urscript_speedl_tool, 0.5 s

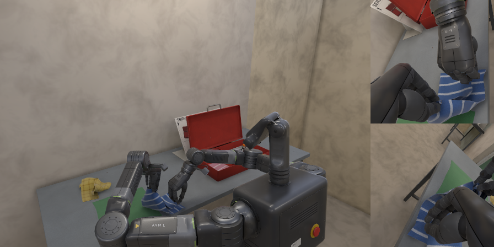R -37 735 981, 0 100 0, -83 0 -56, 0, tips 15 41 124, 21 54 125, 4 52 125, -13 50 122, -27 52 109. L -141 655 967, 0 100 0, -31 0 -95, 0, tips 12 -36 125, 17 -49 125, 4 -49 126, -13 -47 122, -27 -49 109. Base. Camera 782, 0 34 94, 100 1 0

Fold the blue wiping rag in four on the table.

speedl(in_tool([0.002, 0.010, 0.008, 0.00, 0.00, 0.00]), a=5) # right
rq_move(192) # right
set_thumb([0.001, -0.035, 0.001]) # right
set_index([0.000, 0.026, 0.001]) # right
set_middle([0.000, 0.036, 0.001]) # right
set_ring([0.000, 0.039, 0.002]) # right
set_little([-0.003, 0.039, 0.000]) # right
speedl(in_tool([0.000, 0.000, 0.000, 0.00, 0.00, 0.00]), a=5) # left
rq_move(255) # left
set_thumb([0.000, 0.000, 0.000]) # left
set_index([0.000, 0.000, 0.000]) # left
set_middle([0.000, 0.000, 0.000]) # left
set_ring([0.000, 0.000, 0.000]) # left
set_little([0.000, 0.000, 0.000]) # left
set_base([0.000, 0.000, 0.000])
